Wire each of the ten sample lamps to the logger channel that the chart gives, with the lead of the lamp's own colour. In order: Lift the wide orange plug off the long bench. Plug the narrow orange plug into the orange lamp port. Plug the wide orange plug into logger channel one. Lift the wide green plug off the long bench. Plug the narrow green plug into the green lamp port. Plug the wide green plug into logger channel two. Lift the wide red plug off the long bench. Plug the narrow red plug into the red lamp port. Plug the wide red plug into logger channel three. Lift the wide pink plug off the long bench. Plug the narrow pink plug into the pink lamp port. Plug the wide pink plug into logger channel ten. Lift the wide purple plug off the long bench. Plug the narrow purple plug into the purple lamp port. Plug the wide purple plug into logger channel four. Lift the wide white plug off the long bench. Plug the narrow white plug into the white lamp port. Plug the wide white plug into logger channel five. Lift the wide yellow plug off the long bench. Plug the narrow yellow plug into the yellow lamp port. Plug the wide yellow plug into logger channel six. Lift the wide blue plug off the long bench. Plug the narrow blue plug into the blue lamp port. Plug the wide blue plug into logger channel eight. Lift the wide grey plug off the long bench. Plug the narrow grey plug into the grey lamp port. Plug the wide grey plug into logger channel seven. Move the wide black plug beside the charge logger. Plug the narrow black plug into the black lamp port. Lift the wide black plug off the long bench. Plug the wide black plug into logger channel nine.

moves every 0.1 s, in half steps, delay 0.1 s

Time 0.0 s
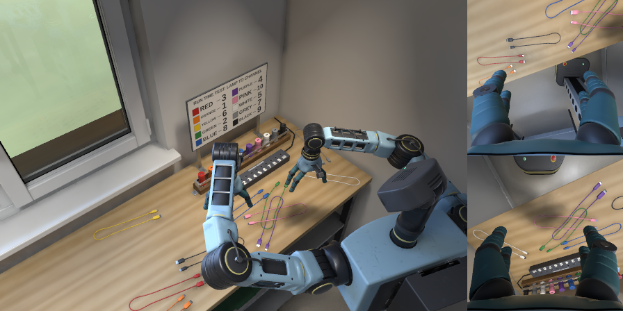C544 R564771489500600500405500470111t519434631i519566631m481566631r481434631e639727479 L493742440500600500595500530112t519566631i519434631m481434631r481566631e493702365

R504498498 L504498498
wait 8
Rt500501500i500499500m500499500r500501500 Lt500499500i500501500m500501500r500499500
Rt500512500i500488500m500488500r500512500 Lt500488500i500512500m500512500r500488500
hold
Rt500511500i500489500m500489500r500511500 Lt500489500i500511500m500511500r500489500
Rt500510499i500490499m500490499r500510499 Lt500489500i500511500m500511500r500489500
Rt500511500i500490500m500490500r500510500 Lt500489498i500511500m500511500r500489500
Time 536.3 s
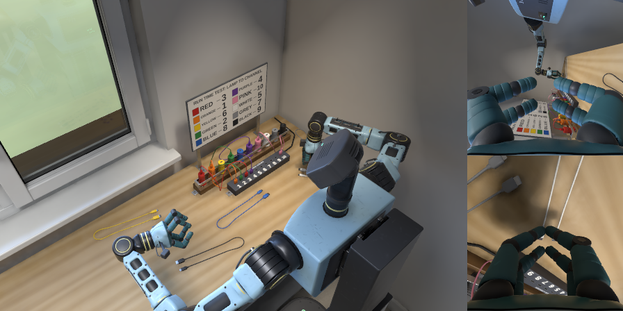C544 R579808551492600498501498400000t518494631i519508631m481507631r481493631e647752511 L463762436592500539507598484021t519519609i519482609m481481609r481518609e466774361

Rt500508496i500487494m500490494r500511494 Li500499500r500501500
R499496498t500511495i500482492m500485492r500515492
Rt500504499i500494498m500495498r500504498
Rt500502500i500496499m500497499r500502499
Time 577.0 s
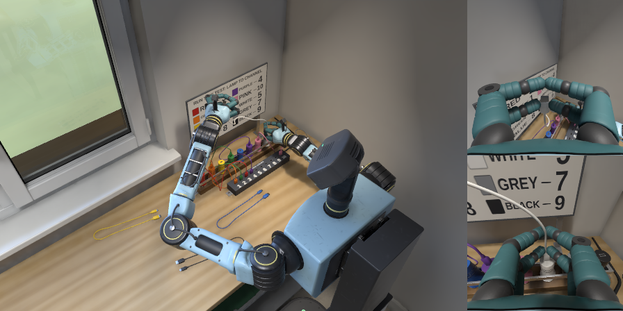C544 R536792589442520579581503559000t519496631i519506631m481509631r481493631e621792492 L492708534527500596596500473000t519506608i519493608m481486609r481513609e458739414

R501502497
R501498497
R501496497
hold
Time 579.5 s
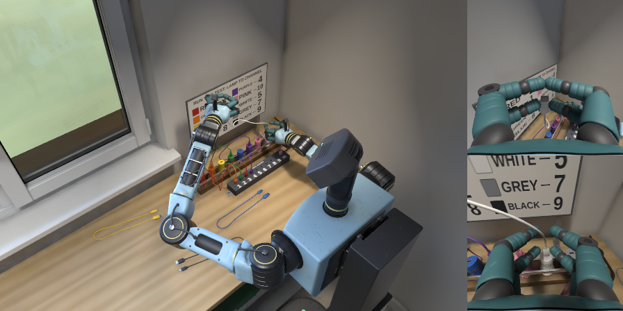C544 R539789585442522579581503558014t519485631i519515631m481516631r481485631e624792490 L491708534527500596596500473000t519506608i519493608m481486609r481513609e458739414

R560456412496488495500t500492500i500508500m500508500r500492500
R566450396493474494500
R569446379494456492500t500496500
R565444365495440494500
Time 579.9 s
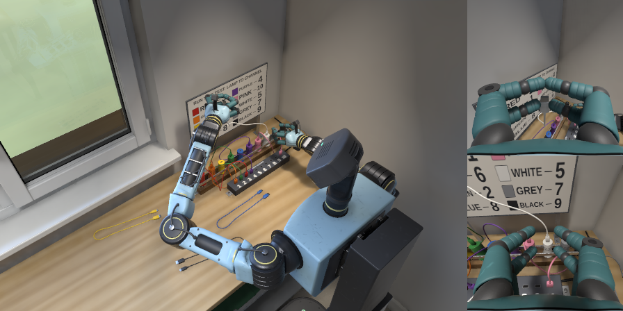C544 R548783572438525574577503564028t519477631i519522631m481522631r481478631e638790485 L491708534527500596596500473000t519506608i519493608m481486609r481513609e458739414

R547444361488436499500
R523444365475442508500
R485448383448462520500e562366524
R455456404418480528500
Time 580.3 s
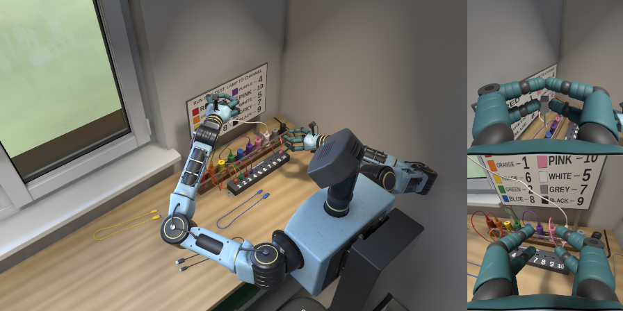C544 R556775551418529550554509583030t519477631i519523631m481524631r481477631e665766483 L492708534527500596596501473000t519506608i519493608m481486609r481513609e458739414

R435466423396490532500 L500508491496500506500
R426472433385490532500 L505520482494504516500
R426478438386484530500 L512540465489512534500
R428482441392476529500 L517558452486518551500
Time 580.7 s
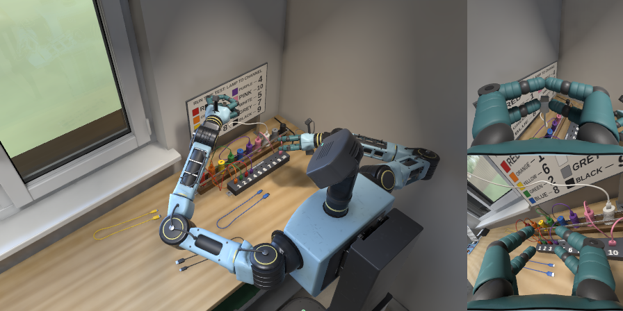C544 R546770538410534526542559568030t519477631i519523631m481524631r481477631e666754491 L492710533528503596596504472000t519506608i519493608m481486609r481513609e457739413

R438484452407472524500e456468565 L519564447488526554500
R446486461422472522500e450530544 L519564447490530553500
R451486466434468520500 L520562449493534550500
R442486457434458520500 L524568442500542551500t500499500m500502499
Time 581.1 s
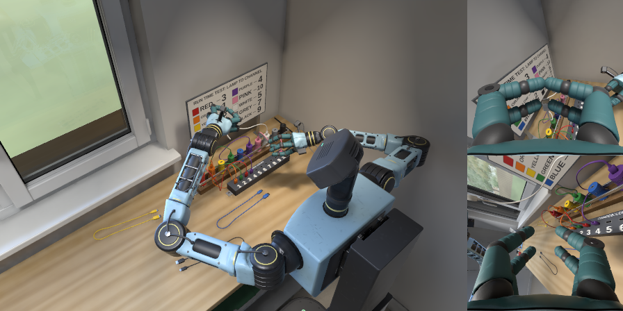C544 R536768530404528497525590535030t519477631i519523631m481524631r481477631e660748501 L495720526537517591587528460000t519506608i519493608m481487608r481511608e455738407

R430486447433448518500 L522576434505550553500
R420486438433440516500 L521582428517560554500t500498501i500503501m500504501r500496501
R416484436438434514500 L519584423524566551500
R417484437450440511500 L518584421537570546500m500504501r500496501
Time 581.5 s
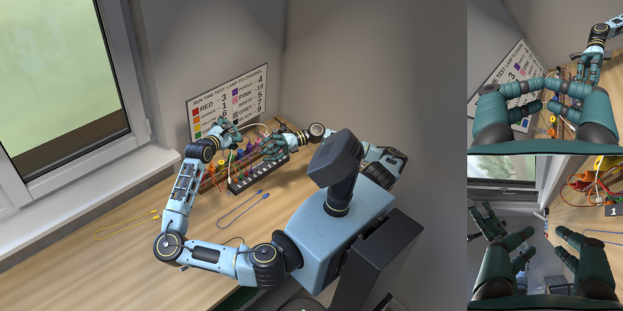C544 R526766523407511464510599504030t519477631i519523631m481524631r481477631e646766505 L499732516553527581562552442000t519506609i519493609m481490608r481509608e453744402

R421486440461448507500 L517584419547570539500m500505501r500496501
R425488449477466502500 L517584419560568534500t500498499m500501500r500499500
R427492457487480502500 L517586419568566527500t500497498i500504497m500502498r500498498
R431494466 L513584421578560520500e540596472
